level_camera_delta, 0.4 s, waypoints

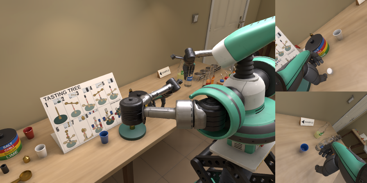R 316 606 1225, 1 100 -1, 25 0 97, 37, tips 15 21 125, 21 73 126, 4 73 126, -12 74 122, -27 75 109. L 102 684 969, 0 100 1, 75 0 -66, 37, tips 15 -20 124, 21 -73 125, 3 -73 125, -12 -74 121, -28 -76 110. Base. Camera 1556, -1 51 86, 100 3 0

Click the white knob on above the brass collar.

R500500500t500500500i500499500m500500500r500500500l500500500 L505555501500499500500t500500500m500500500l501499500 B500500500
